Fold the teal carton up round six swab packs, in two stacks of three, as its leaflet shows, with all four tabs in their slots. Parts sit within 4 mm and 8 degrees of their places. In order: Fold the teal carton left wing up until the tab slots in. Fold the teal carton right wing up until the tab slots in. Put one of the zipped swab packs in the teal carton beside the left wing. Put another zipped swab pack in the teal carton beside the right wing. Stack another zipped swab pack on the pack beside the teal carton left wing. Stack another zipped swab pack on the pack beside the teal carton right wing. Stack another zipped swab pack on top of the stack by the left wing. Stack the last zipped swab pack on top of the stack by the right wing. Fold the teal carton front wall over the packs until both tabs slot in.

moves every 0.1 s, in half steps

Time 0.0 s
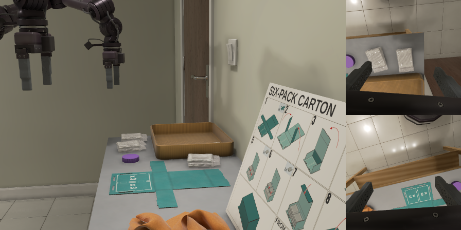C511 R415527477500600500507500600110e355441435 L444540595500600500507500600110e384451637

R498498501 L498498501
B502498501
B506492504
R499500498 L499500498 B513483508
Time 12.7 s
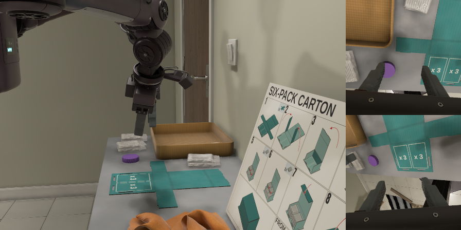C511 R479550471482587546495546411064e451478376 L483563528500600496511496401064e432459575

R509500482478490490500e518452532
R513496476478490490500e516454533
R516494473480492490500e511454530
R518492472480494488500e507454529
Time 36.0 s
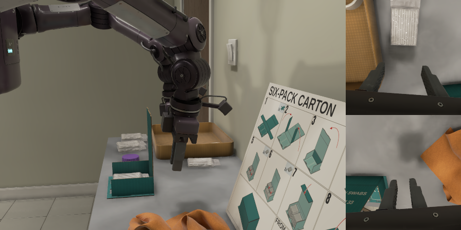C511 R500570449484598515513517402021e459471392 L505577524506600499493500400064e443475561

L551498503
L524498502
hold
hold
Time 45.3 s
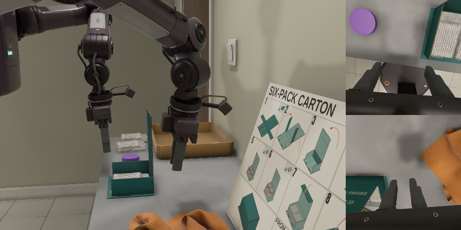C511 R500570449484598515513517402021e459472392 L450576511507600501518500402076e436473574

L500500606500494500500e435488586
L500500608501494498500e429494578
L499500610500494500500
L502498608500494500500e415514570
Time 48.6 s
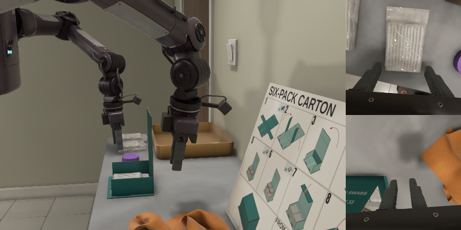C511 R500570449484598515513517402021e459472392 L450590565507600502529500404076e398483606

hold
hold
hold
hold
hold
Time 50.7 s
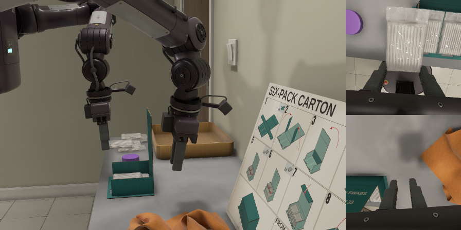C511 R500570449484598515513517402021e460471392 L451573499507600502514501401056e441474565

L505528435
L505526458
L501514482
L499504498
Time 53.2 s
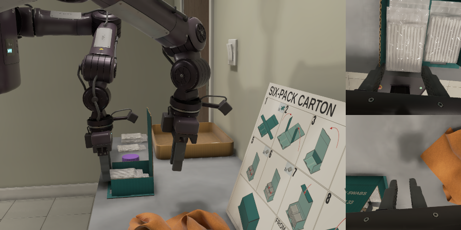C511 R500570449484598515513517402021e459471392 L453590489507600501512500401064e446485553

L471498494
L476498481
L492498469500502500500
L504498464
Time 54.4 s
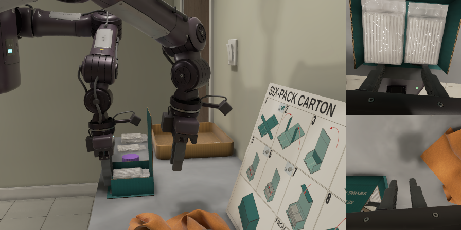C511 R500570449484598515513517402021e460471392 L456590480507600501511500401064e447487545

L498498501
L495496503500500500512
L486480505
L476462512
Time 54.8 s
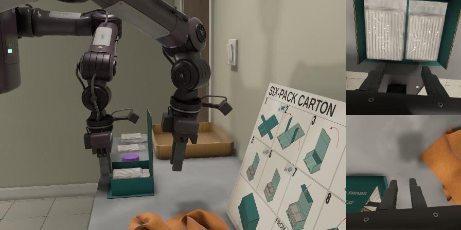C511 R500570449484598515513517402021e460471392 L454587481507600501511500401067e447486546

Re503502505 L473448538e493462542
L474442564
L485456587500496500500
L493478602500494500500
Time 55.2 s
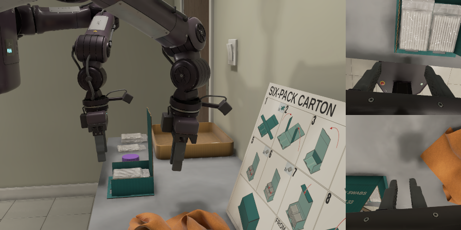C511 R499570449484598515513517402021e460472392 L450577496507600501513500401076e443478560

L498492607500494500500
L500496608500492500500
L500498606500492500500e438490589
L500500606500494500500e432488581
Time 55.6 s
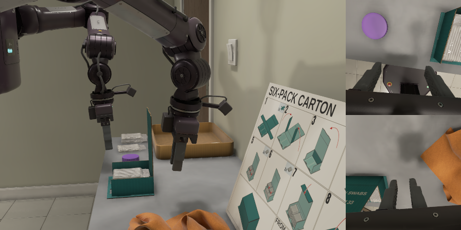C511 R500570449484598515513517402021e459472392 L450576517507600501518499402076e431475582

L500500608502494501500
L500500608502492501500
L500500608500492500500
L502498606500492500500
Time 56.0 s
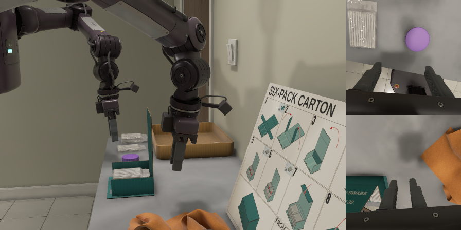C511 R500570449484598515513517402021e459472392 L451576541507600501523499403076e412475598

L501498602502494501500e427500540
L501500596502494501500e433508532
L500498577500494500500e441520525
L499498556500496500500
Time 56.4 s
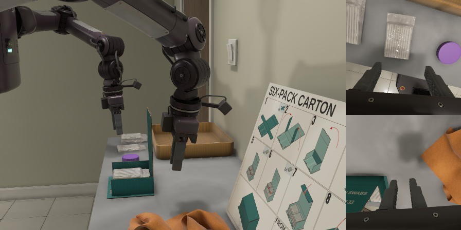C511 R500570449484598515513517402021e460471392 L451576564507600501528499404076e396477606

L500498529
hold
hold
hold
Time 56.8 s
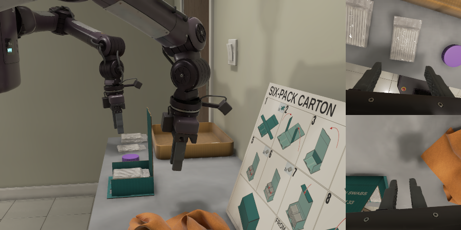C511 R500570449484598515513517402021e460471392 L451576566507600501528500404076e393478607

hold
hold
L499500498
L499500496
hold
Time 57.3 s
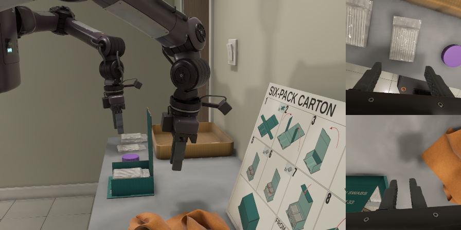C511 R500570449484598515513517402021e460471392 L452576566507600502528500404076e394478607

hold
hold
L494520500500504500500
L492544500500508500500
L494556500500508500500
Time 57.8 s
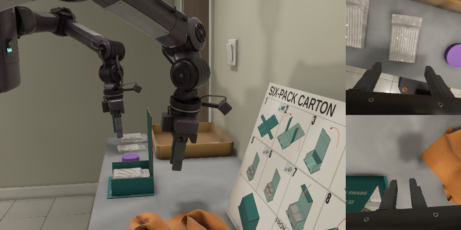C511 R499570449484598515513517402021e460471392 L451581566507600501525500403076e395479607

L496558501501506498500e515528498
Re503504505 L496552501e514528495
L496540499e511520497
L498520499500500500500
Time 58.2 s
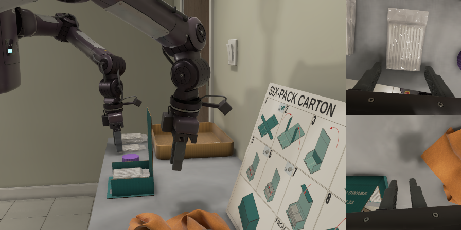C511 R500570449484598515513517402021e460472392 L450592566507600501523500403076e397485606

hold
hold
L499498498500500500475
hold
L498498499
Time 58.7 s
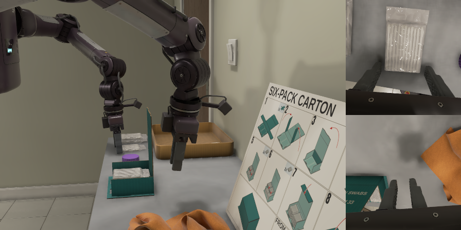C511 R500570449484598515513517402021e460472392 L450594566507600501523500403076e398485606

hold
hold
hold
hold
hold
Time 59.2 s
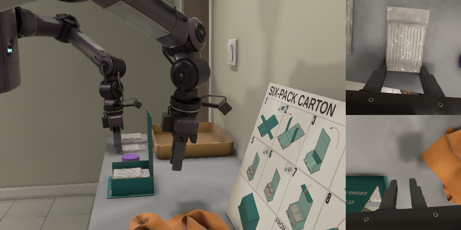C511 R500570449484598515513517402021e460472392 L450594566507600501523500403056e397485606

L498476499
L499452498
L498430493
L498418483
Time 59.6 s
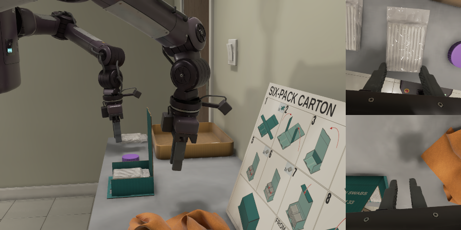C511 R499570449484598515513517402021e460472392 L450582565507600501523500403056e394482607

L500430454
L500452423500502500500
L503474405502504501500e579482468
L503492399502504501500e590488458
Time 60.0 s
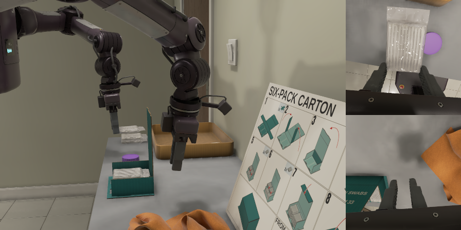C511 R500570449484598515513517402021e460472392 L451573548507600502521501402056e403478603

L501498397500504500500e591494448
L500496394498504499500e589496439
L500496394498504499500
L501498397
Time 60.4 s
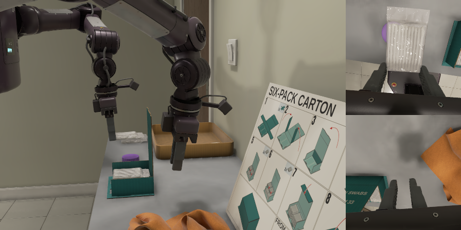C511 R500570449484598515513517402021e460471392 L452573527507600502518500402056e423477590

L501498399500504500500e574484417
L501496399500504500500e569478407
L501494397e559492406
L501496399498504499500
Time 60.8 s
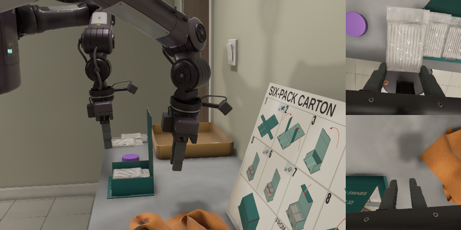C511 R500571449484598515513517402021e459472392 L452572501507600502516501401056e439475570

L501498399e540496405
L502498401500504500500e533484395
L504510408e524498403
L504522416e517516415
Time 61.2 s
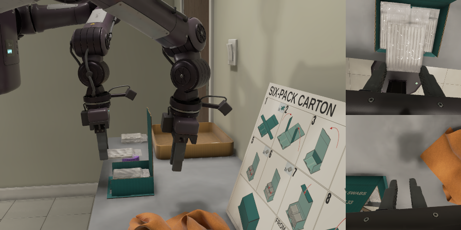C511 R500570449484598515513517402021e459472392 L453574480506600502514501401056e446474548

L505526437
L504524462
L502514484
L499504498
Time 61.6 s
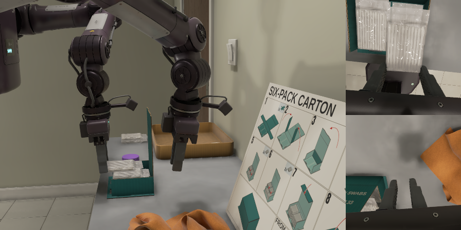C511 R500570449484598515513517402021e460472392 L455578472507600502514501401056e448477537

hold
hold
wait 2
L497498503
hold
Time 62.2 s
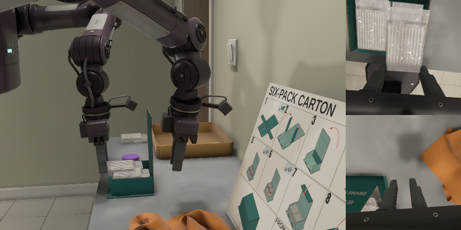C511 R500570449484598515513517402021e460472392 L454578472507600501514500401056e448478537

L499498504
hold
hold
hold
L499516502498502499500
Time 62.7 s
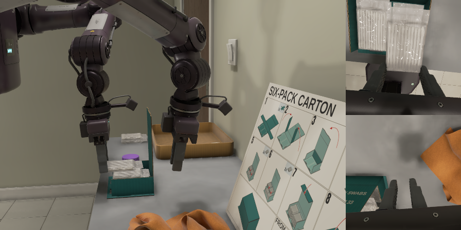C511 R500570449484598515513517402021e460472392 L455578472507600501514500401056e448478538

L501534504
L501540504
L499538502
L500532500
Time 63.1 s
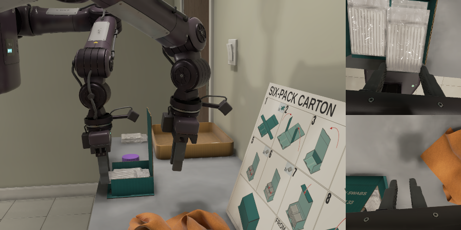C511 R500570449484598515513517402021e460472392 L455586473507600501513500401056e448483537

L498522499501502498510
L498510501501500498508
L498502501500500500500
hold
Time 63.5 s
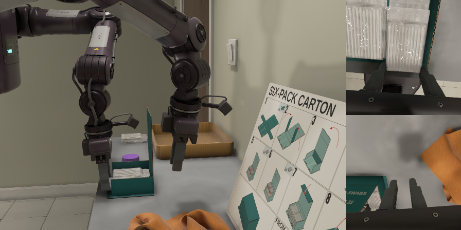C511 R500570449484598515513517402021e460472392 L455590473507600501512500401056e448484536

hold
hold
L496498501
L482498499
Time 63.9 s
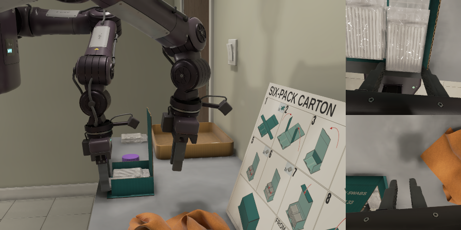C511 R500570449484598515513517402021e460472392 L455590473507600501512500401064e448484536

L469498500
L473498515500498500500
L485498533500496500500
L493500542500496500500
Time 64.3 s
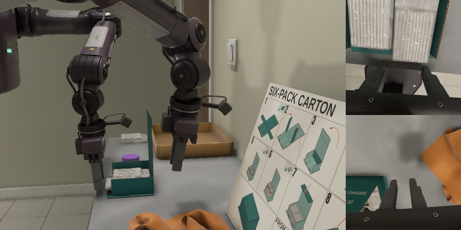C511 R500570449484598515513517402021e460472392 L450590476507600501514500401064e448485539

L500500539
L512498526
L522498510
L522500504
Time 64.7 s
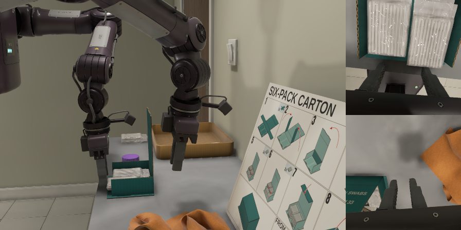C511 R500570449484598515513517402021e460472392 L453590481507600501514500401064e447484544

L516500502
L507498504
L501498502
hold
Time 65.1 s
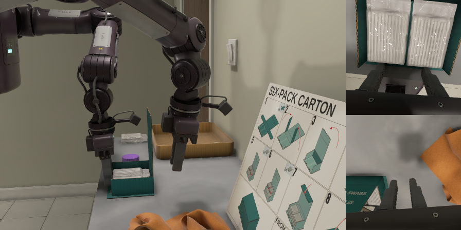C511 R500570449484598515513517402021e459472392 L456590481507600501514500401064e447484544

hold
L484482504500500500512
L475464510
L473450532e492462535
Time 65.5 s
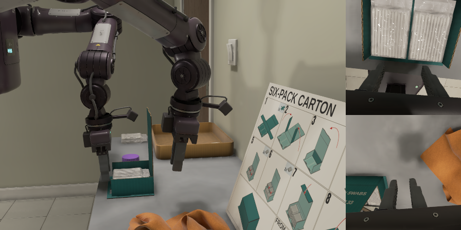C511 R500570449484598515513517402021e459472392 L453586482507600501514500401064e447481546

L475444560
L484454581
L491472595501500498500
L496488600
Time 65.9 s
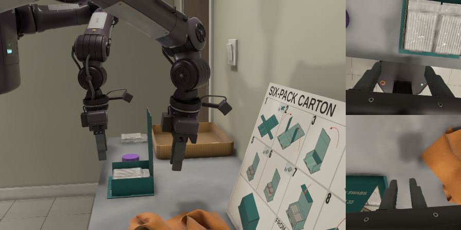C511 R500570449484598515513517402021e459472392 L450577499508600501514500401076e442473563

L496496600501500498500
L497498601501498496500e445486587
L497500603501498496500e435488586
L497500603501500496500e428494582
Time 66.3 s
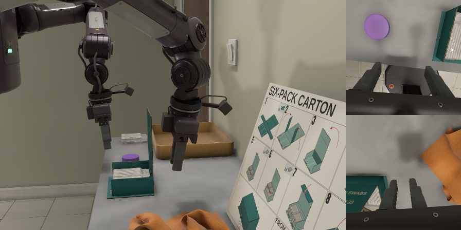C511 R500570449484598515513517402021e459472392 L449576521510599501515500401076e429470583

L497500603e421504578
L499498601501500498500e408520579
L499500601501500496500e400534572
L497500601e402534556
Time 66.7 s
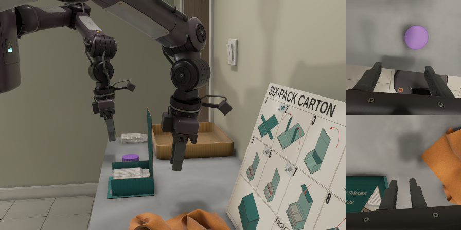C511 R500570449484598515513517402021e460472392 L449576542512599501515500401076e408474601

L497498603501498498500
L499498601501498496500
L498500599e417524523
L497500601501500496500
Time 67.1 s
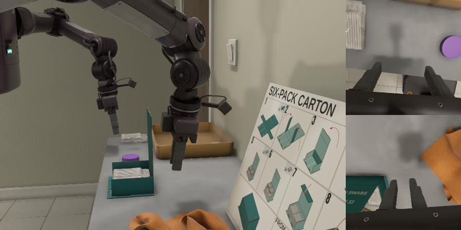C511 R499570449484598515513517402021e459472392 L449576567514599502515499401076e386480609

L497498601
L499498595503500497500
L499498589
L500498570501500498500
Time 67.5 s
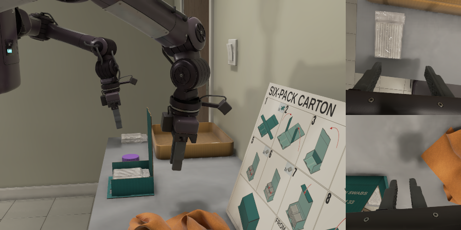C511 R499570449484598515513517402021e460472392 L449576589516599502515500401076e371483610

L499498549
L498498524
hold
hold
